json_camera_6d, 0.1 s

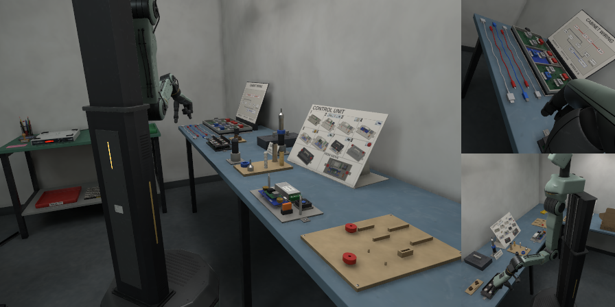R -286 -212 1809, 5 96 28, 52 -27 81, 79, tips 19 -11 148, 19 122 149, 8 52 90, -13 48 80. Base. Camera 1255, -5 -96 -27
{"arm": {"position": [-0.286, -0.212, 1.809], "rotation": [-0.855, -0.108, 0.508, 0.517, -0.267, 0.813], "gripper": 0.079, "thumb": [0.019, -0.011, 0.148], "index": [0.019, 0.122, 0.149], "middle": [0.008, 0.052, 0.090], "ring": [-0.013, 0.048, 0.080]}, "base": [0.000, 0.000, 0.000]}

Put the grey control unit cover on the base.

{"arm": {"position": [-0.233, -0.208, 1.802], "rotation": [-0.816, -0.122, 0.565, 0.575, -0.260, 0.776], "gripper": 0.079, "thumb": [0.019, -0.011, 0.148], "index": [0.019, 0.122, 0.149], "middle": [0.008, 0.052, 0.089], "ring": [-0.013, 0.049, 0.079]}, "base": [0.000, 0.000, 0.000]}
